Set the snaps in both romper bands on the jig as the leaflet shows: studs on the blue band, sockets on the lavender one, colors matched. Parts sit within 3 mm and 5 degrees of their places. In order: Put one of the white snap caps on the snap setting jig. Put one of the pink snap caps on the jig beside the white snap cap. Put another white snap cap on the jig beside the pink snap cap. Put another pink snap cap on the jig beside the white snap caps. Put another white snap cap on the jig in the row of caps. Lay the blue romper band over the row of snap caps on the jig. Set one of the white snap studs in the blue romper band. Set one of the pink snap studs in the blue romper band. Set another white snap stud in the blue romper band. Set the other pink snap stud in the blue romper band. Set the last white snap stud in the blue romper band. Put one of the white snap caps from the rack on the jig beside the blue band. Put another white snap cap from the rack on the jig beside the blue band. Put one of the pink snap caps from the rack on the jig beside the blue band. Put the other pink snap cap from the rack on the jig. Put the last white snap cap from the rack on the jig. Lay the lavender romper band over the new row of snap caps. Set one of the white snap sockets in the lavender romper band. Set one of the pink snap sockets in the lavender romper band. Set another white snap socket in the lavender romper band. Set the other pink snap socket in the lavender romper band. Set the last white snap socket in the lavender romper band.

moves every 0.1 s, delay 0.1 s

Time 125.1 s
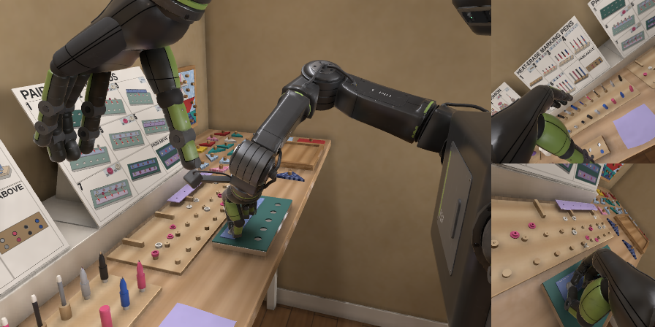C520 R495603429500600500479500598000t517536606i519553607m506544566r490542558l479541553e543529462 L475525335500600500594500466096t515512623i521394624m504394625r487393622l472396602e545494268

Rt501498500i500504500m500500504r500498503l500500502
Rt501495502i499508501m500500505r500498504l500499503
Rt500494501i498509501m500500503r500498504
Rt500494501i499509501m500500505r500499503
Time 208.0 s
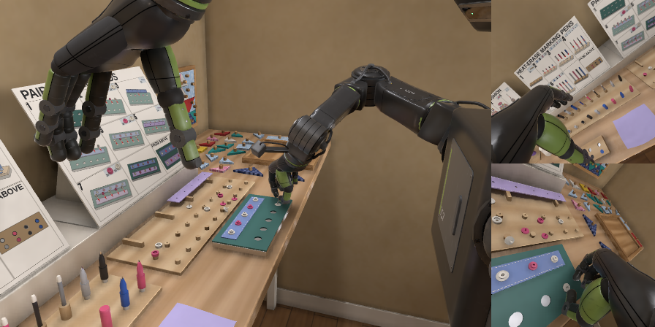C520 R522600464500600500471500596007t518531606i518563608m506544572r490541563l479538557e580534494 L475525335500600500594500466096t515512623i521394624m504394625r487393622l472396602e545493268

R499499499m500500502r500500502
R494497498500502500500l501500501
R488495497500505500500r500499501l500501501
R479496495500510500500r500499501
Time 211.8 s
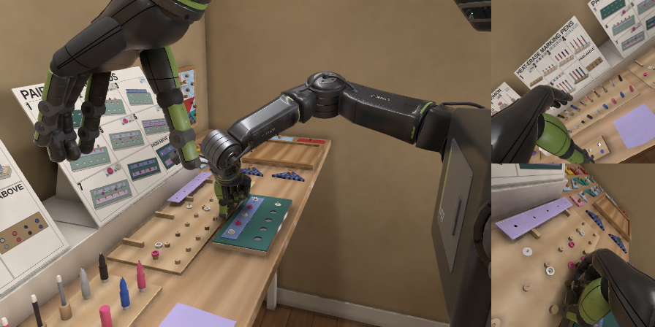C520 R490605458500600500517500598009t518530607i518565608m506543574r490540566l479539559e548536472 L475525335500600500594500466096t515512623i521394624m504394625r487393622l472396602e545493268

Ri501494500
R501499500i500494500
Rt500498499i500498499
Rt500500498m500500497r500500498l500500498
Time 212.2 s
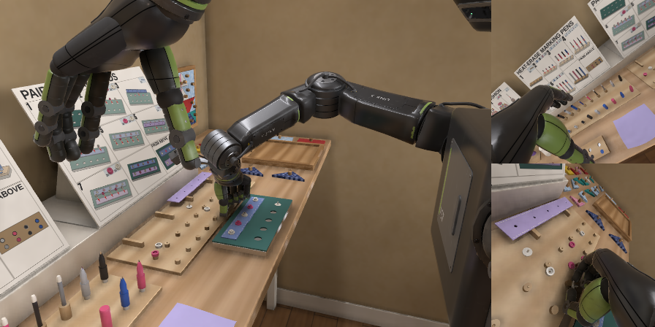C520 R490605458500600500517500598003t518533607i519559609m506543574r490540566l479539559e548536472 L475525335500600500594500466096t515512623i521394624m504394625r487393622l472396602e545493268

Rt500504498i500497498r500500497
Rm500500497l500500497
Rm500500497r500500497
Rt500502499r500501498l500501498
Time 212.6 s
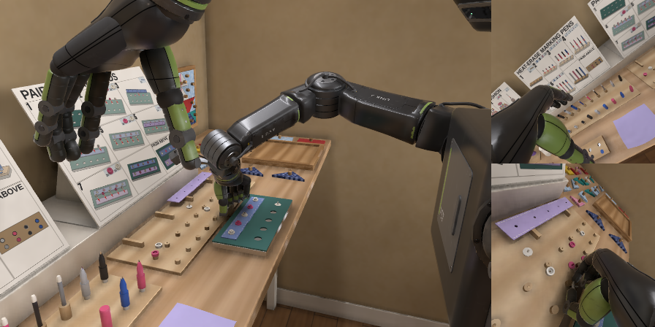C520 R490605458500600500517500598003t517533606i518558608m506543571r490540563l479539557e548536472 L475525335500600500594500466096t515512623i521394624m504394625r487393622l472396602e545493268

Rm500500498
hold
hold
R502498500
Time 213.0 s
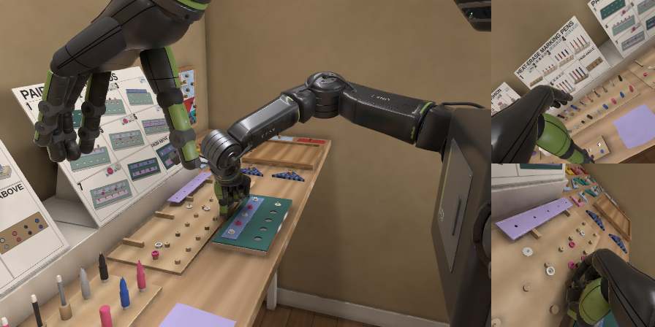C520 R490605458500600500517500598003t517533606i518559608m506544569r490541561l478540555e548536472 L475525335500600500594500466096t515512623i521394624m504394625r487393622l472396602e545493268

R503496500
R503494501
R503493501
R502492501
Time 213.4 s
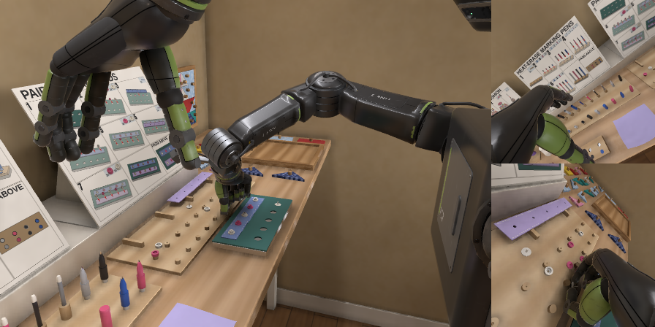C520 R491604458500600500517500599002t517534606i518558608m506543569r490541561l478540555e548535472 L475525335500600500594500466096t515512623i521394624m504394625r487393622l472396602e545493268

R502491501
R505490500500499500500
R508491497500498500500
R513492493500496500500e507487502
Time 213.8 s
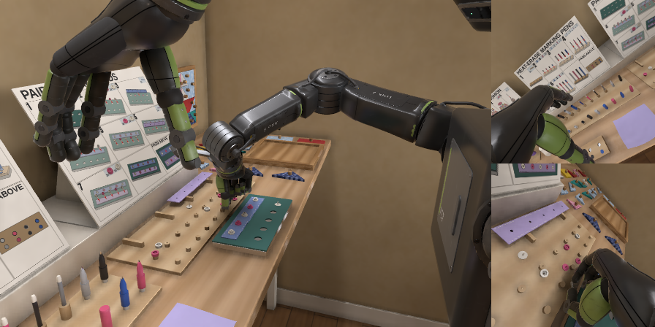C520 R492600458500600500517500599002t517534606i518558608m506543569r490541561l478540555e549534473 L475525335500600500594500466096t515512623i521394624m504394625r487393622l472396602e545493268

R519494490500494500500e509481502
R522496490500494500500
R522498489500493500500
R522500489500493500500
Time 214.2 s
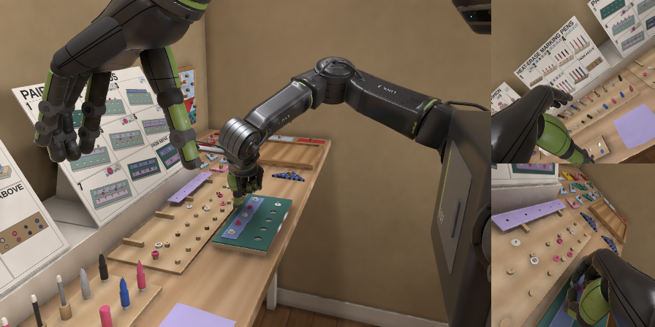C520 R498598454500600500509500600002t517534606i518558608m506543569r490541561l478540555e553528475 L475525335500600500594500466096t515512623i521394624m504394625r487393622l472396602e545493268

R521499489500493500500
R522499489500493500500
R523500488500493500500
R522503489499493500500
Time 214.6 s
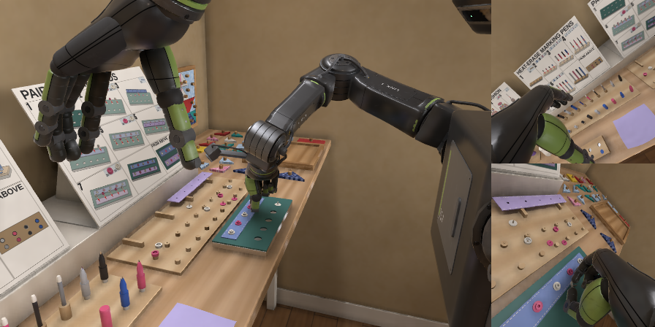C520 R508598449499600501498499600002t517534606i518558608m506543569r490541561l478540555e556526477 L475525335500600500594500466096t515512623i521394624m504394625r487393622l472396602e545493268

R519505490499494499500
R513505493500496499500
R507504496
R504502498500499500500
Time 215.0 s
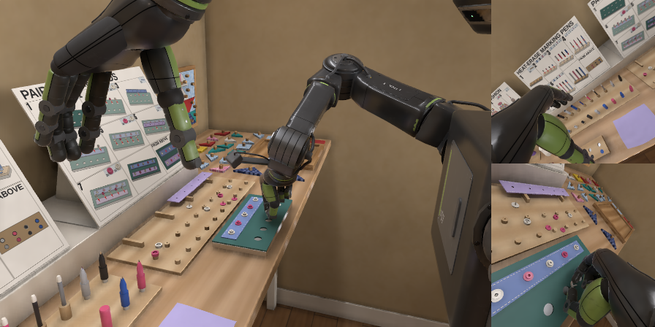C520 R515600445500600500489500599002t517534606i518558608m506543569r490541561l478540555e557527479 L475525335500600500594500466096t515512623i521394624m504394625r487393622l472396602e545493268

R502500500
hold
hold
R501500500
R501501500
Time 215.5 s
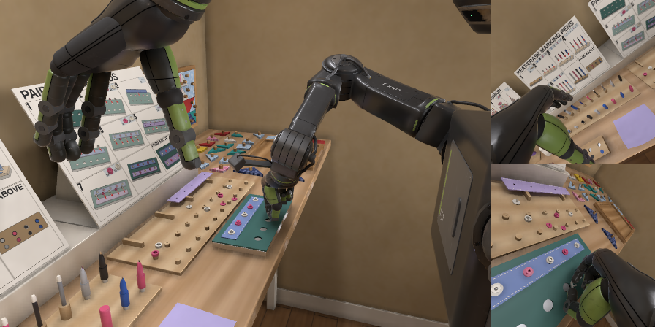C520 R516601444500600500488500599002t517534606i518558608m506543569r490541561l478540555e557527479 L475525335500600500594500466096t515512623i521394624m504394625r487393622l472396602e545493268

R500503500
R500503500
R500502500
hold
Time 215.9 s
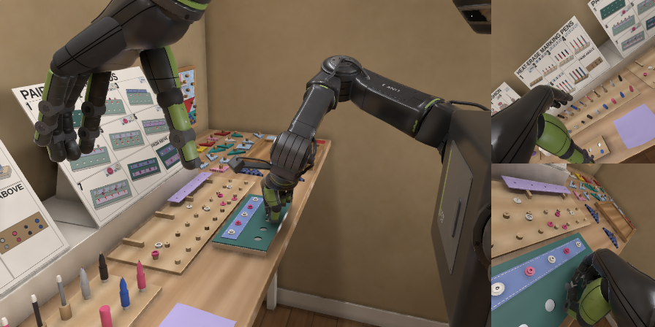C520 R516602444500600500489500599002t517534606i518558608m506543569r490541561l478540555e557528479 L475525335500600500594500466096t515512623i521394624m504394625r487393622l472396602e545493268

hold
hold
R502500500
hold
hold
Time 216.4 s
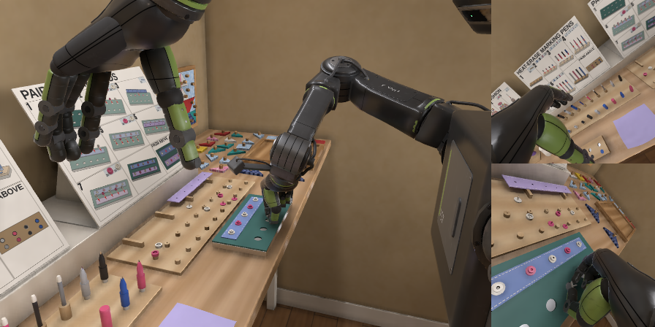C520 R516603444500600500489500599002t517534606i518558608m506543569r490541561l478540555e557528478 L475525335500600500594500466096t515512623i521394624m504394625r487393622l472396602e545493268

R501500500
R501501500
hold
hold
Rt500501500
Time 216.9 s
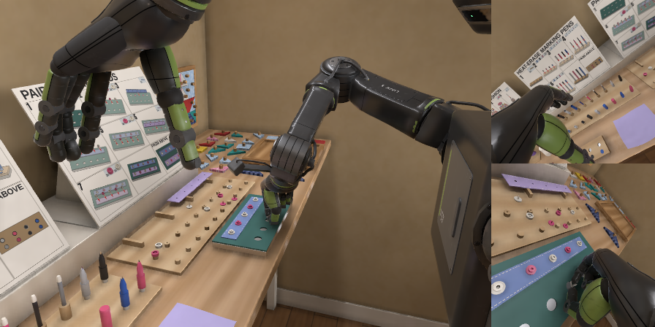C520 R516603444500600500489500599002t517534605i518558608m506543569r490541561l478540555e556528478 L475525335500600500594500466096t515512623i521394624m504394625r487393622l472396602e545493268

Ri500499500
Rt500499500i500501500
Rt500496500i500503500
Rt500495500i500505500
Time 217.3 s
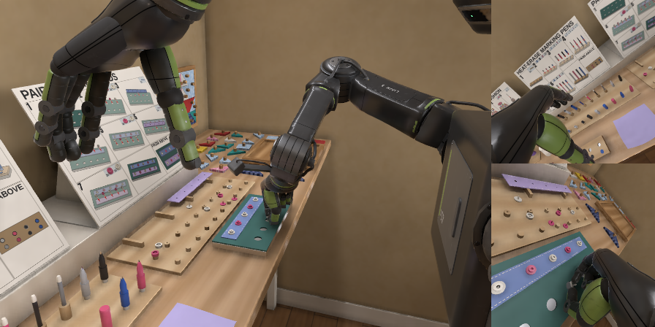C520 R516603444500600500489500599002t517534606i518558608m506543569r490541561l478540555e556528478 L475525335500600500594500466096t515512623i521394624m504394625r487393622l472396602e545493268

Rt500497500i499504500
Ri499503500
Rt500501500
Ri500502500
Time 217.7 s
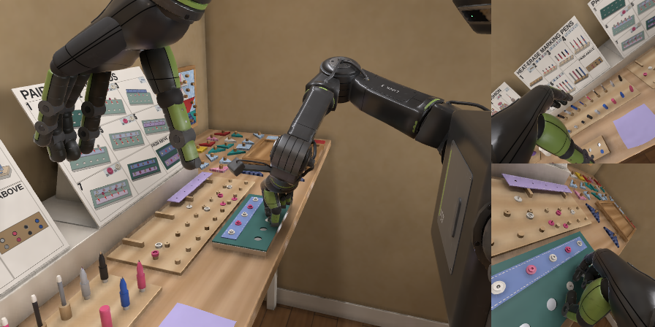C520 R516603444500600500489500599008t517530606i518563607m506543569r490541561l478540555e556528478 L475525335500600500594500466096t515512623i521394624m504394625r487393622l472396602e545493268

hold
R501498501i500501501
R501496501
R501493501i499501500m500500501r500500501l500500501e502493499
R501491501m500500503r500500502l500499502
R501492500t500499501m500500504l500499503
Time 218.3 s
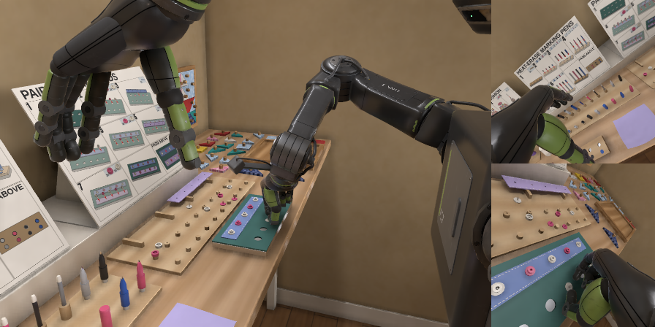C520 R516602444500600500489500599008t517530606i518564608m506543569r490541561l478540555e557527478 L475525335500600500594500466096t515512623i521394624m504394625r487393622l472396602e545493268

R501494500m500500504r500500502
Ri500499500r500500502
Rm500500502l501500501
Rr500500502l501500501
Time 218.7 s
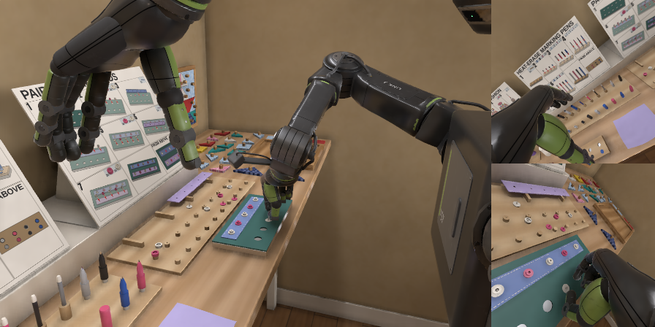C520 R516600444500600500488500599009t517530607i517565608m506543573r490541564l478539558e558526478 L475525335500600500594500466096t515512623i521394624m504394625r487393622l472396602e545493268

Rr500499501
Rr500499501
R499499504500499500500t500502499i500498499
R495499510500497500500t500503499i500497499m500500497r500500498l500500498
R489499519500494500500t500501500i500499500m500501500r500500501l500500501
R484499527500491500500m500500501r500500501l500500501
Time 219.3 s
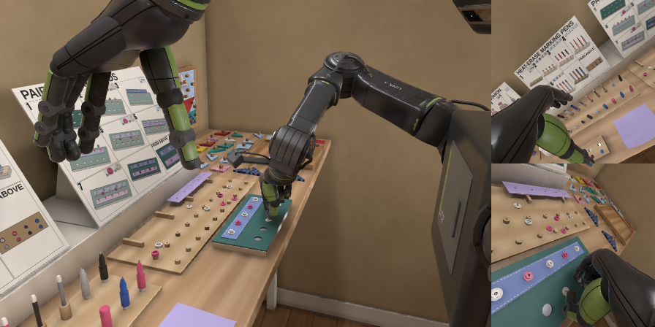C520 R514600446500600500487500599007t517531606i518563607m506543574r490540565l479539559e559526479 L475525335500600500594500466096t515512623i521394624m504394625r487393622l472396602e545493268

R482498531500489500500
R481498533500488501500
R480499534500489501500
R481499534500489501500
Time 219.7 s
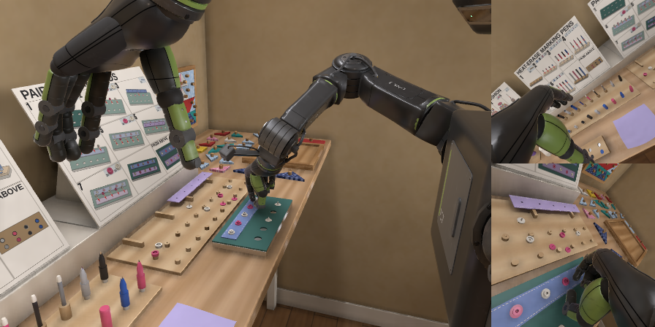C520 R506600459500600500471500596007t517531607i518563608m507543574r490540566l479539560e566527485 L475525335500600500594500466096t515512623i521394624m504394625r487393622l472396602e545493268

R482500532500489500500
R483500532500489500500
R486502525500492501500
R492506514500496501500
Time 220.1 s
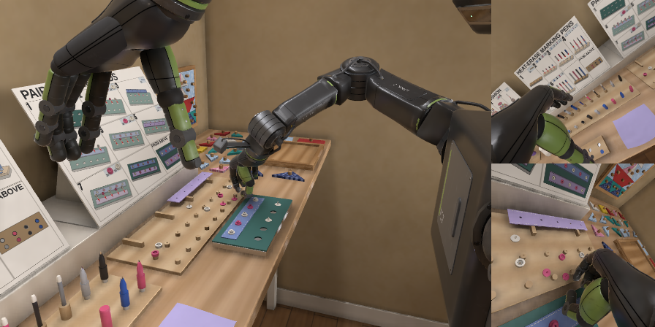C520 R498600474501600500456501590007t517531607i518563608m507543574r490540566l479539560e572529489 L475525335500600500594500466096t515512623i521394624m504394625r487393622l472396602e545493268

R497507505500498501500
hold
hold
hold
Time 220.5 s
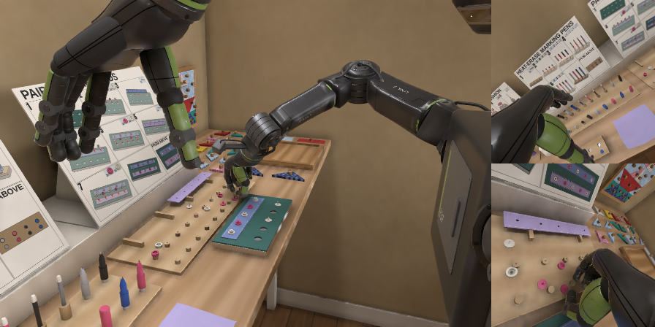C520 R495602478500600500452500588007t517531607i518563608m507543574r490540566l479539560e573531490 L475525335500600500594500466096t515512623i521394624m504394625r487393622l472396602e545493268

hold
R500500499
R499501499
R498502499
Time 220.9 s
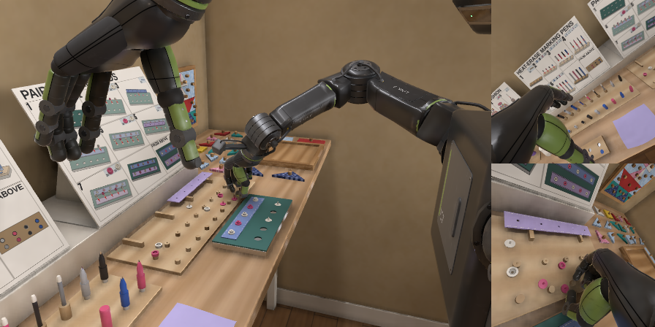C520 R495603478500600500452500588007t517531607i518563608m507543574r490540566l479539560e573531490 L475525335500600500594500466096t515512623i521394624m504394625r487393622l472396602e545493268

R498502501
R498501502
R498500503
R497500503
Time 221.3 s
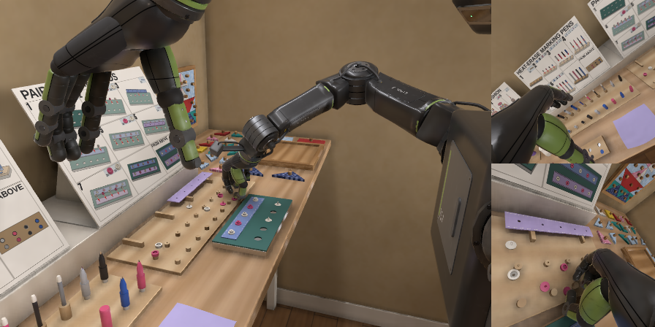C520 R494604478500600500452500588007t517531607i518563608m507543574r490540566l479539560e572532490 L475525335500600500594500466096t515512623i521394624m504394625r487393622l472396602e545493268

R497499503
R497498503
R497498503
Re497496498
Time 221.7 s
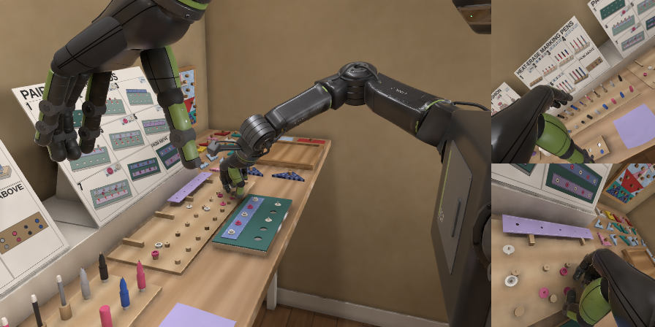C520 R492604480500600500452500588007t517531607i518563608m507543574r490540566l479539560e571532490 L475525335500600500594500466096t515512623i521394624m504394625r487393622l472396602e545493268

R500499500
hold
R501499500
hold
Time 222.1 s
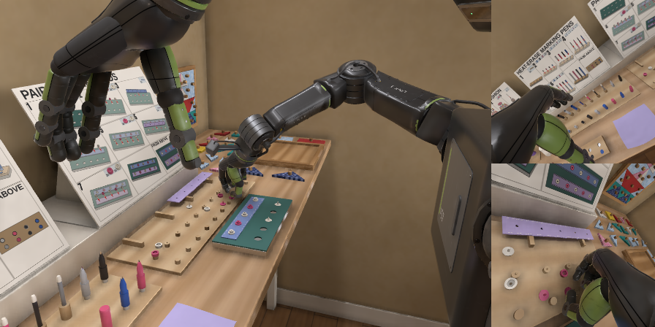C520 R492604480500600500452500588007t517531607i518563608m507543574r490540566l479539560e570531489 L475525335500600500594500466096t515512623i521394624m504394625r487393622l472396602e545493268

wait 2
R502500498
R504500496
R504501496
R503501497
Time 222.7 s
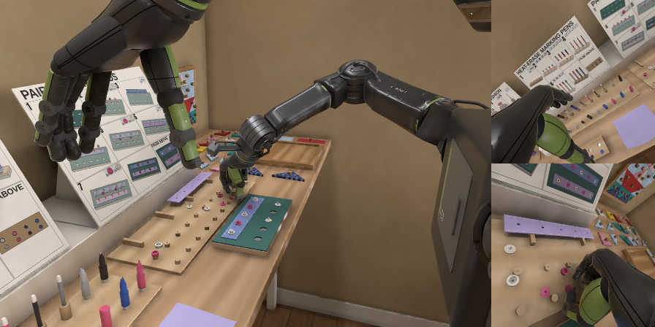C520 R493604479500600500452500588007t517531607i518563608m507543574r490540566l479539560e570531489 L475525335500600500594500466096t515512623i521394624m504394625r487393622l472396602e545493268

R502502498
hold
R501501500
R501501500
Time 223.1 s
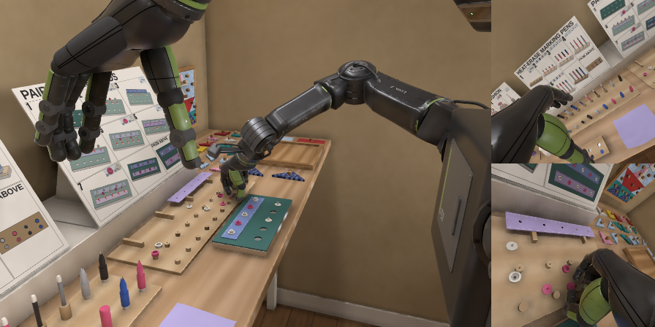C520 R493605478500600500452500588007t517531607i518563608m507543574r490540566l479539560e570532489 L475525335500600500594500466096t515512623i521394624m504394625r487393622l472396602e545493268

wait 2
Rt500501500i500499500
Rt500505500i500495500
hold
Ri501495500
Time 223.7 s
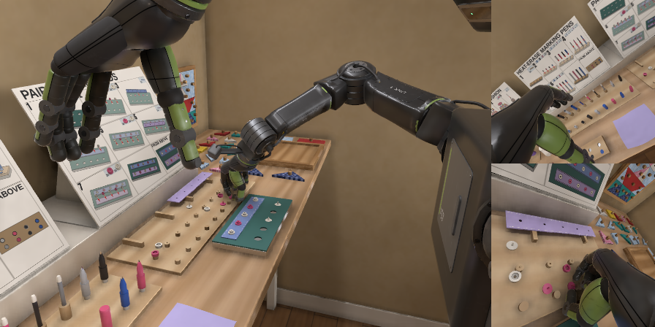C520 R493605478500600500452500588005t517532607i518562608m507543574r490540566l479539560e570532489 L475525335500600500594500466096t515512623i521394624m504394625r487393622l472396602e545493268

Rt500501500
Rt500500498i500498498m500500499r500500499l500500499
R501500500t501501498i501497498m500500497r500500497l500500497
hold
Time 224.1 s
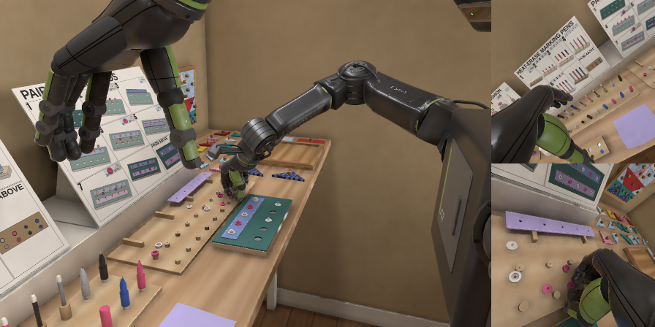C520 R493605478500600500452500588002t517534607i518558608m507543574r490540566l479539560e570532489 L475525335500600500594500466096t515512623i521394624m504394625r487393622l472396602e545493268

R501500500t501504499i501496499m500500497r500500497
Rm500500497r500500497l501501498
R501501500m500500497l501501498
Rm500500497r500500497l500501498
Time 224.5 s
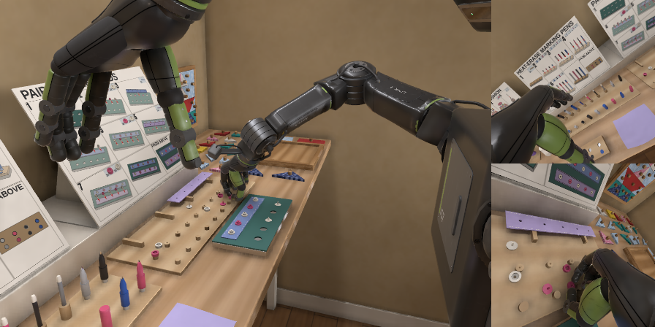C520 R493605478500600500452500588002t518533606i519558608m507543570r490540562l479540557e570532489 L475525335500600500594500466096t515512623i521394624m504394625r487393622l472396602e545493268

Rt500503498m500500497r500501497l500500498
R501501500
hold
R501500500m500501499r500501499l500501499
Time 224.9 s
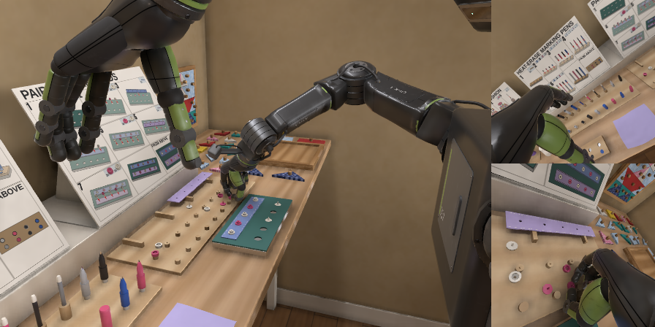C520 R493605478500600500452500588002t518533606i519558608m507543566r490541559l479540553e570532489 L475525335500600500594500466096t515512623i521394624m504394625r487393622l472396602e545493268

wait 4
R500498500
R500497499
R500496499
R500494499
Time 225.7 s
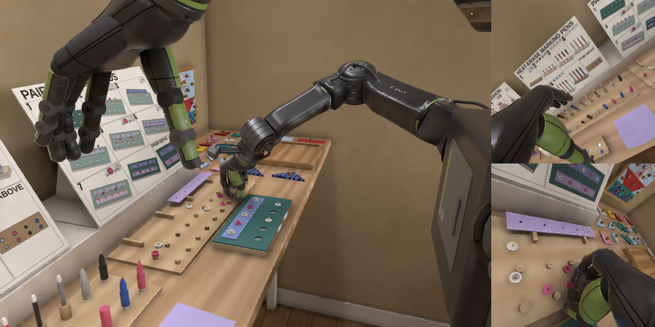C520 R493605478500600500452500588003t518534606i519558608m507544566r490542558l479541553e570532489 L475525335500600500594500466096t515512623i521394624m504394625r487393622l472396602e545493268

R501492499
R501490499
R504489498500501500500
R508488495
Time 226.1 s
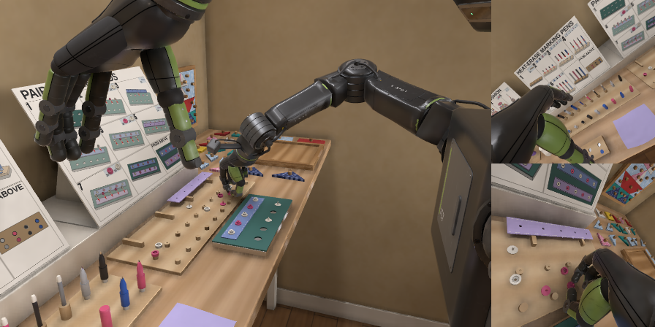C520 R493602478500600500452500588003t518534606i519558608m507544566r490542558l479541553e570531489 L475525335500600500594500466096t515512623i521394624m504394625r487393622l472396602e545493268

R515491489500502500500
R520495484500503500500
R522498481500503500500
R523499479500503500500
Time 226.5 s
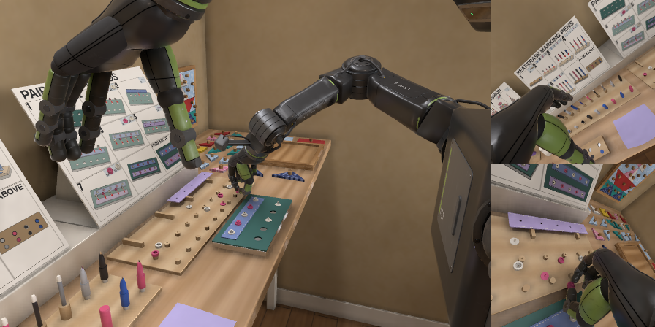C520 R499599472500600500455500590003t518534606i519558608m507544566r490542558l479541553e573529490 L475525335500600500594500466096t515512623i521394624m504394625r487393622l472396602e545493268

R523499478500503500500
R524499478500503499500
R524499479500503499500
R523500480500503500500e497495497
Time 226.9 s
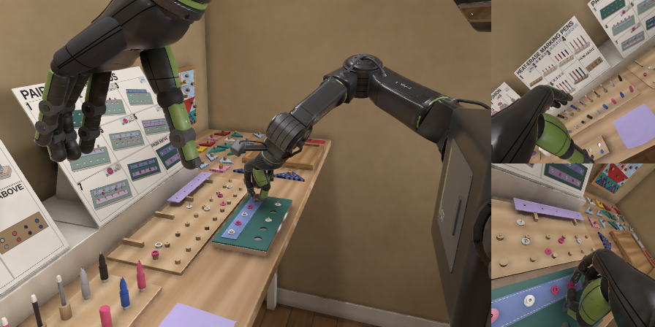C520 R509599463500600500460500591002t518534606i519558608m507544566r490542558l479541553e573528490 L475525335500600500594500466096t515512623i521394624m504394625r487393622l472396602e545493268

R522503481500503500500
R519506484500502499500
R513507489500501499500
R508507493
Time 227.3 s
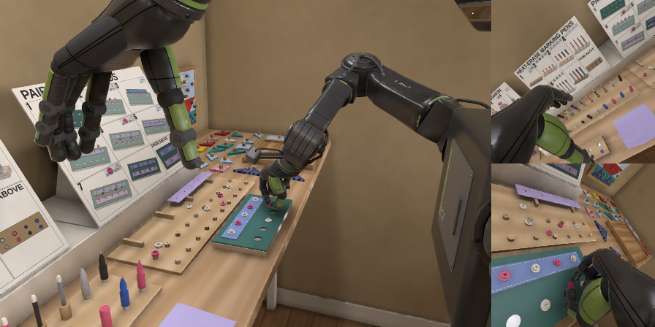C520 R518601455500600500463500593002t518534606i519558608m507544566r490542558l479541553e571527488 L475525335500600500594500466096t515512623i521394624m504394625r487393622l472396602e545493268

hold
hold
hold
R501500501
R501501501500501500500
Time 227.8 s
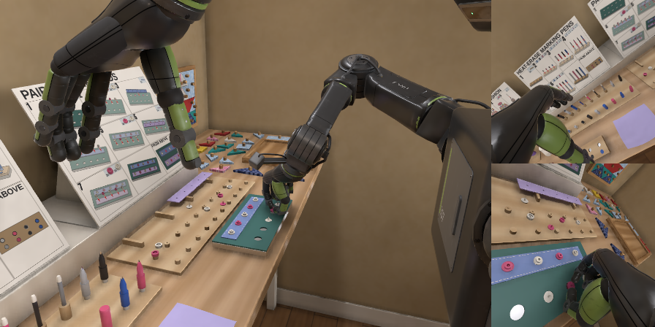C520 R519602454500600500463500593002t518534606i519558608m507544566r490542558l479541553e570528488 L475525335500600500594500466096t515512623i521394624m504394625r487393622l472396602e545493268

R501502501
R501501501
R501501502
R501500501
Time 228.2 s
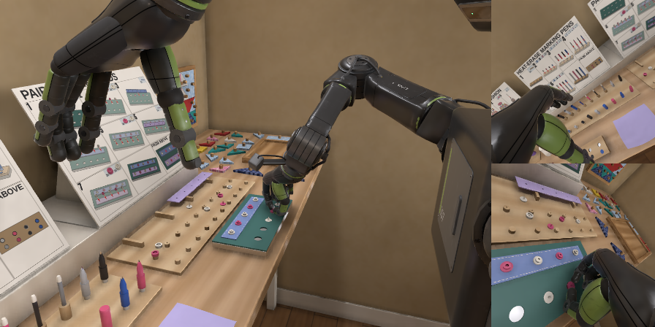C520 R519603454500600500464500593002t518534606i519558608m507544566r490542558l479541553e570528488 L475525335500600500594500466096t515512623i521394624m504394625r487393622l472396602e545493268

hold
hold
hold
hold
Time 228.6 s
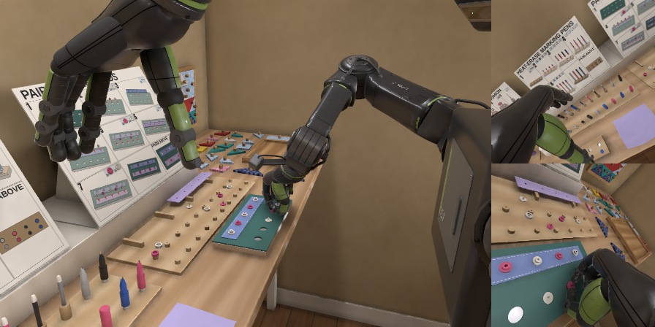C520 R519603455500600501464500593002t518534606i519558608m507544566r490542558l479541553e570528488 L475525335500600500594500466096t515512623i521394624m504394625r487393622l472396602e545493268

Rt500501500i500498499
Rt500499500i500499500
Rt500498500i500502500
Rt500496501i500504500
Rt500498500
